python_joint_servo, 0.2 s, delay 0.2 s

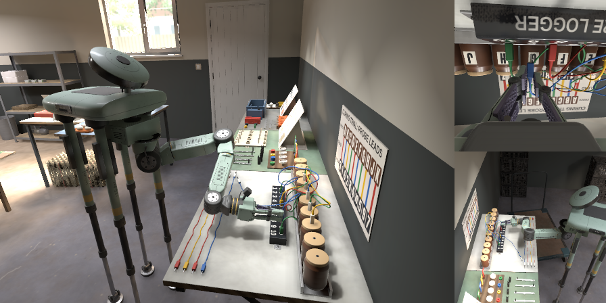R joints -44 101 107 118 -13 -94 68, 860 11 913, 90 41 -16, -42 91 -1, 11. Torso joints 601. Base. Camera 1137 -780 1501, -49 79 -38, 86 51 -3
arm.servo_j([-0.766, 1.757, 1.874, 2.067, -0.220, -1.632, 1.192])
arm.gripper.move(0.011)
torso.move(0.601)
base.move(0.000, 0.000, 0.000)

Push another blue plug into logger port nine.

arm.servo_j([-0.754, 1.728, 1.923, 2.052, -0.185, -1.627, 1.152])
arm.gripper.move(0.000)
